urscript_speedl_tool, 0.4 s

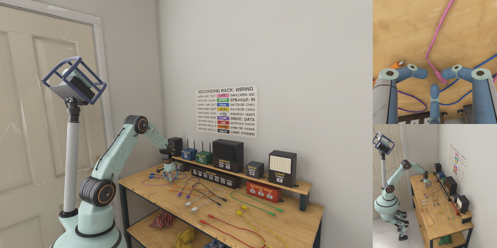R -136 613 1296, 9 99 11, -4 -11 99, 30, tips 0 -23 132, 20 11 132, -20 11 132. Base. Camera 628, -1 15 99, 100 5 0

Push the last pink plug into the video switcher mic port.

speedl(in_tool([0.002, -0.005, 0.032, 0.00, 0.00, 0.00]), a=5)
rq_move(200)
set_thumb([0.000, 0.000, 0.000])
set_index([0.000, 0.000, 0.000])
set_middle([0.000, 0.000, 0.000])
set_base([0.000, 0.000, 0.000])
